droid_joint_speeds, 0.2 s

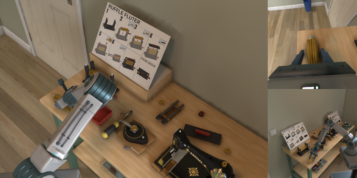R joints 50 58 46 115 15 1 94, 599 -10 23, 47 44 -76, 69 -73 1, 60. Torso joints 563. Base. Camera -454 -312 1305, 66 -4 -75, -7 -100 0

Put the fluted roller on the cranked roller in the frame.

[0.00, 0.00, 0.00, 0.00, 0.00, 0.00, 0.00, 0.82, 0.000, 0.000, 0.000, 0.00]
